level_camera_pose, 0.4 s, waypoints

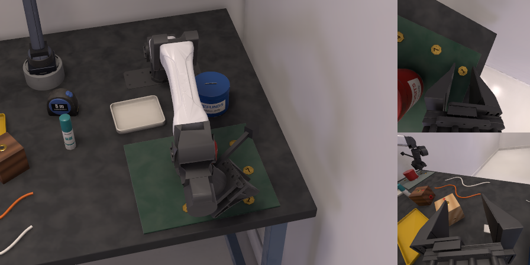R -704 1017 917, 77 22 -61, -63 3 -78, 75. L 106 1087 895, 51 83 22, 45 -4 -89, 36. Camera 1136, 0 72 70, 100 0 0
R324754479577522439437503422075 L526772474551583522545496411036

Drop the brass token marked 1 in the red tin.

L526776471553582521541497409036
